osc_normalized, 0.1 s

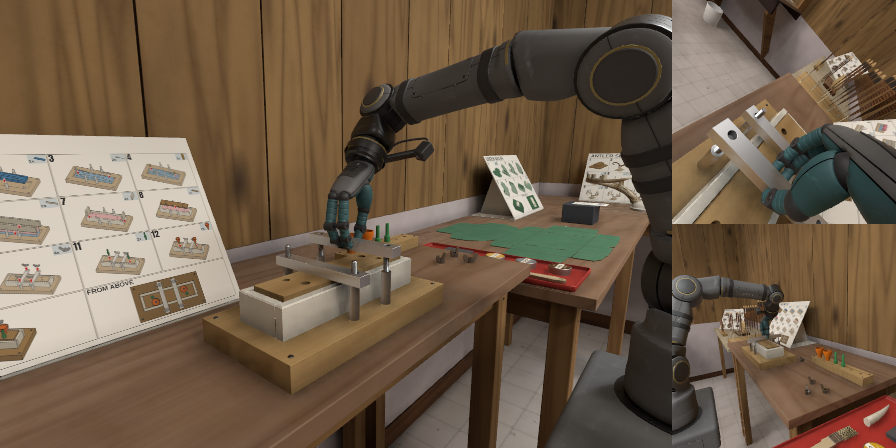R 445 179 113, -1 -1 -100, -2 100 -1, 15, tips 13 25 104, 20 53 105, 5 53 105. Base. Camera 90 598 238, 66 -72 -18, -74 -67 -1

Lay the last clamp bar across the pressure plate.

[0.000, -0.001, -0.015, 0.000, 0.000, 0.000, 1.00, 0.000, 0.000, 0.000, 0.000, 0.000, 0.000, 0.000, 0.000, 0.000, 0.000, 0.000, 0.000]
